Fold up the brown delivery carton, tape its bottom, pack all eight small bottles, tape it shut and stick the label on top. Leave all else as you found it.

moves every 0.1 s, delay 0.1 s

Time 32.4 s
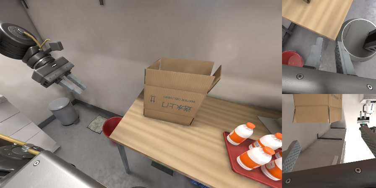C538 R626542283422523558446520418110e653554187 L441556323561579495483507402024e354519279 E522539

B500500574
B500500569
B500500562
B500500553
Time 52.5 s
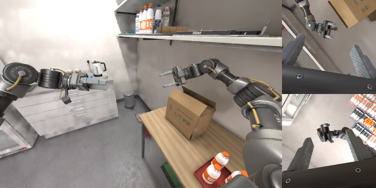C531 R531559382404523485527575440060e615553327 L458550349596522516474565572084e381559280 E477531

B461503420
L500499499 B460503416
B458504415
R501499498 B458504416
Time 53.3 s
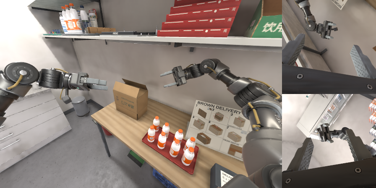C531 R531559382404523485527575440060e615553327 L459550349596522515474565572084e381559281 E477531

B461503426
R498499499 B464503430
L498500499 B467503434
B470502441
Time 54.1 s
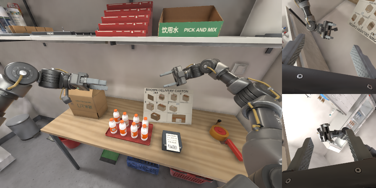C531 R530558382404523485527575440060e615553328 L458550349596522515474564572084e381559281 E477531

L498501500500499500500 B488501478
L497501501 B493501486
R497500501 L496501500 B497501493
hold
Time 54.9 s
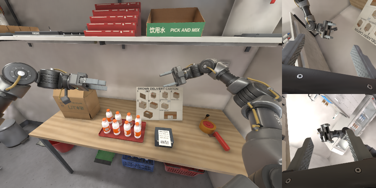C531 R530559382404523485527575440060e615553327 L458550349596522516473564572084e381560280 E477531

hold
hold
B500500500 E499500
E485502
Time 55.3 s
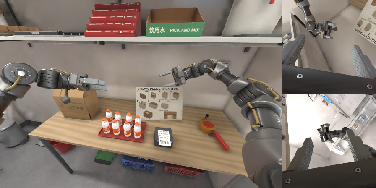C531 R530558382404523484528575440060e614553328 L458550349596522516473564572084e381560280 E477531

E457506
E422511
E393515
E377518
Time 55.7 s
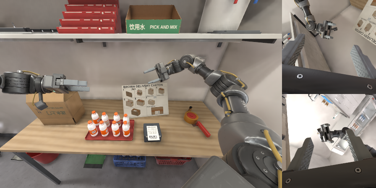C534 R476557385414523454546575452060e574552361 L419549329586522547451564559084e369558239 E458534

E378517
E396515
E428510
hold
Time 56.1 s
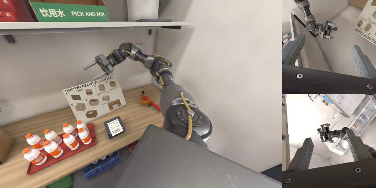C537 R415556364439523424561575474060e515550380 L384547291561522576432564535084e373557188 E435537

hold
hold
hold
hold
hold
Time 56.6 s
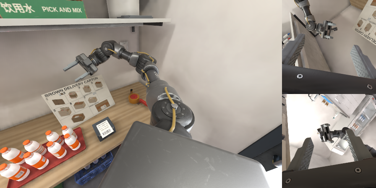C537 R407556359443523421562575477060e506550381 L381547284556522580430564531084e375557181 E432538

R501501500500500499500
R508509500499502495500
R516519500498504490500
R527531502496507481500
R534538505495510474500
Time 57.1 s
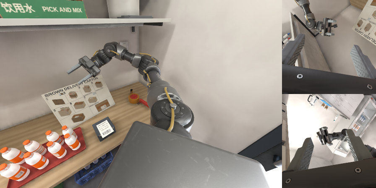C537 R415565360443530424573561469060e512553382 L381547284556522580430564531084e375557181 E432538

R538541509495512470500
R540542511495512470500
R541540514496513470500
R542539517496514470500
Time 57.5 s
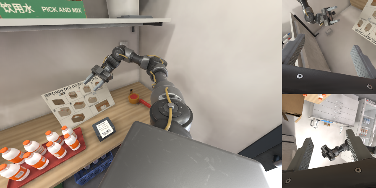C537 R429579364445546430584529454060e524554382 L381547284556522580430564531084e375557181 E432538

R543538520497515471500
R544538522497516471500
R545536524498517471500
R543534524498517473500e514496498
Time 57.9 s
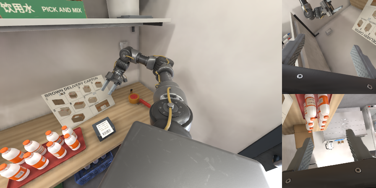C537 R449596374454566440573490433060e532554381 L381547284556522580430564531084e375557181 E432538

R538529523499516477500e512495498
R531523520500513481500e509492498
R528521518501512483500e506490499 Le500501500
R528520519501513483500e506489498 Le500502500
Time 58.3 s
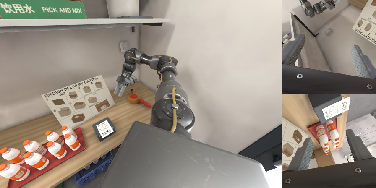C537 R460605381461575447557474422060e536551380 L381547284556522580430564531084e375557181 E432538

R530522521501515482500e506490498
R533524524501517481500
R537527528502519479500
R539529531503521477500
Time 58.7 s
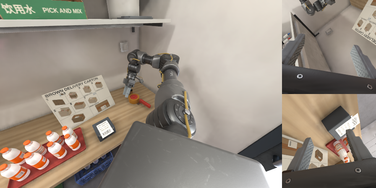C537 R473615390470585456529464411060e538548379 L381548284556522580430564531084e375557181 E432538

R538529533504524477500
R537529533505525478500
R536529533506525478500
R533528533507525479500
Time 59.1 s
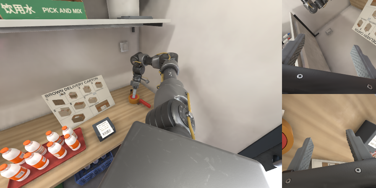C537 R488626403485594468487466407060e536548380 L381548284556522580430564531084e375557181 E432538

R529528532508526481500
R526528530509527482500e489511503
R521528529510527483500e486509503
R517528526511527484500e484509503
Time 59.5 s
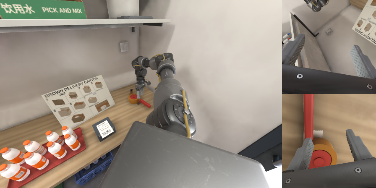C537 R500638417502598483442487419060e531549381 L381547284556522580430564531084e375557181 E432538

R509522520509522488500e484507503
R505517514507517492500e487508502
R502509507504509496500
hold
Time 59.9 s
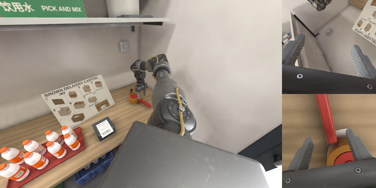C537 R502644422510599489427500432060e526552381 L381547284556522580430564531084e375557182 E432538

R500500500501500500500
hold
hold
R503514494500498500496
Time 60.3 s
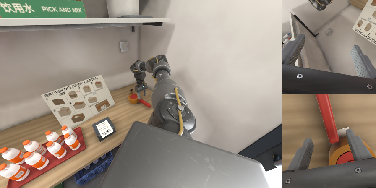C537 R502644422510599490427500432060e526552381 L381547284556522580430564531084e375557182 E432538

R506527489500497501495
R507532489500497501500
R504529494e502513500
R501526497e497516500
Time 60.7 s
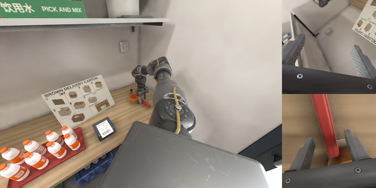C537 R504655418509599490429500429055e528556381 L381547284556522580430564531084e375557182 E432538

R501523499
R500515499500500500500
hold
hold
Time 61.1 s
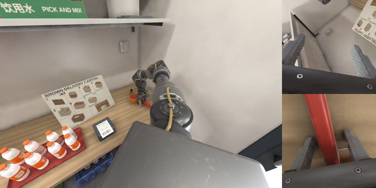C537 R504662418510599490429500429055e526560381 L381547284556522580430564531084e375557181 E432538

R500499500500500500460
R500499500500500500460
R500500500500500500460
R500500500500500500460
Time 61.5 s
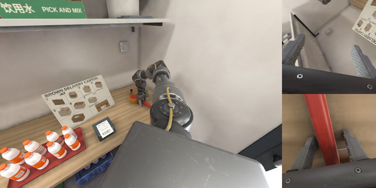C537 R504662418510599490429500429037e526560381 L381547284556522580430564531084e375557182 E432538

R500500500500500500463
hold
R500498499
R500488499
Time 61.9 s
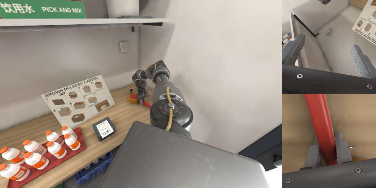C537 R505662418510599490429500429022e526560381 L381547284556522580430564531084e375557181 E432538

R500475500
R499458501
R500449499
R500462499
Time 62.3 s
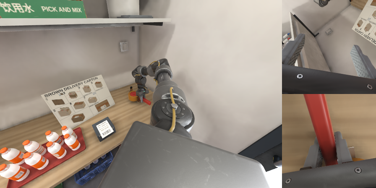C537 R504648418510599490429500429022e531555380 L381547284556522580430564531084e375557181 E432538

hold
R500497500
hold
hold
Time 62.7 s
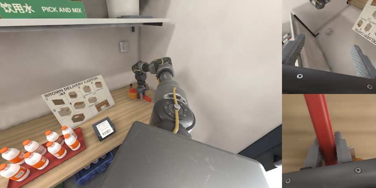C538 R505645417511599489429500429022e532554380 L381547284556522580430565531084e375557181 E432538

hold
hold
R499497499
hold
